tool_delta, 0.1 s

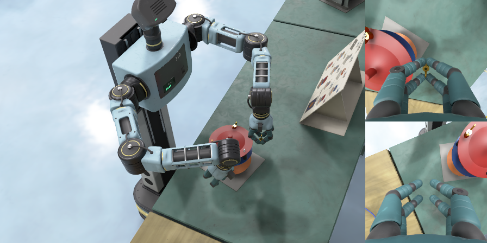R -44 1281 875, -22 94 26, 76 0 65, 13, tips 18 -14 131, 19 15 131, -19 15 131, -19 -15 131. L 131 1314 1058, 1 100 1, 98 0 -21, 0, tips 19 7 131, 19 -7 131, -19 -8 131, -19 6 131. Base. Camera 2292, -9 74 66, 99 13 0

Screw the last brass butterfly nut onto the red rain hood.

R500500500500500500501t500500500i500500500m500500500r500499500 L484480489500499452500t500495498i500509496m500510495r500490495 B500500500
